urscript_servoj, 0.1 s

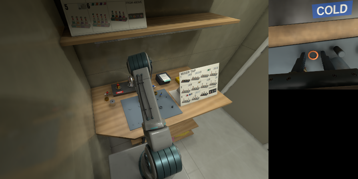R joints 0 53 -19 95 26 36 -33, 590 -124 20, 0 0 -100, 0 -100 0, 40. Torso joints 609. Base. Head -17 46. Camera 0 127 772, 67 -20 -72, -29 -96 0
servoj([0.0008, 0.9320, -0.3237, 1.6602, 0.4513, 0.6250, -0.5696])
rq_move(162)
set_torso([0.609])
set_base([0.000, 0.000, 0.0000])
set_head([-0.2929, 0.8016])

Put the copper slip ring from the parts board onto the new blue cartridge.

servoj([0.0013, 0.9337, -0.3228, 1.6598, 0.4516, 0.6235, -0.5697])
rq_move(169)
set_base([0.000, 0.000, 0.0001])
